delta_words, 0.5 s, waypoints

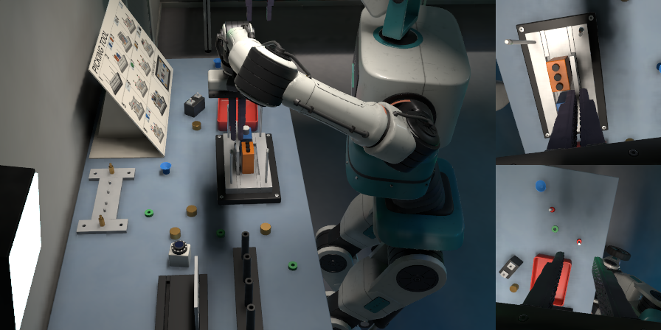R 42 750 1501, 0 100 0, 100 0 6, 42. L -13 866 1116, 0 100 0, -100 0 -6, 5. Base. Camera 981, 1 65 76, 100 -2 0

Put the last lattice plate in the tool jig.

R right 0 cw 1 L open 15 B500500500
